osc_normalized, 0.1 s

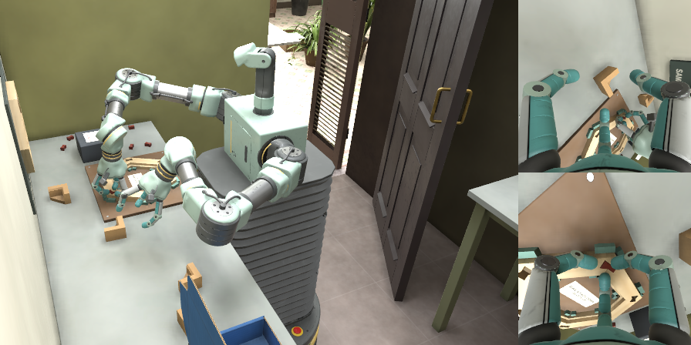R 507 -142 35, 8 -10 -99, 49 -86 13, 22, tips 0 -20 132, 16 9 133, -16 9 132. L 487 97 120, 57 -15 -81, 82 5 57, 83, tips 0 49 146, 43 -25 146, -43 -25 147. Base. Camera 703 1248 1013, -40 -74 -55, -89 45 5

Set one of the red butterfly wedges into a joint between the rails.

[0.000, -0.001, 0.020, -0.006, 0.005, 0.000, 0.40, 0.000, -0.011, 0.001, 0.000, 0.000, 0.000, 0.000, 0.000, 0.000, 0.000, 0.000, 0.000, 0.000, 0.000, 0.000, -0.16, 0.000, 0.000, 0.000, 0.000, 0.000, 0.000, 0.000, 0.000, 0.000, 0.000, 0.000, 0.000]
